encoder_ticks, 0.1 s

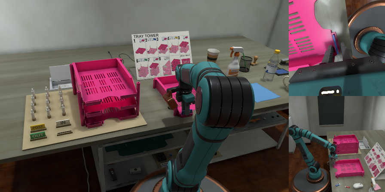R joints 29 -28 142 -8 64 -107, 302 -165 37, -2 -14 -99, -99 15 0, 26. Camera -483 514 734, 75 -41 -52, -46 -89 4
2373,1727,3660,1952,2778,834,26

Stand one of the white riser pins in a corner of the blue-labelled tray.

2368,1716,3636,1956,2812,839,26
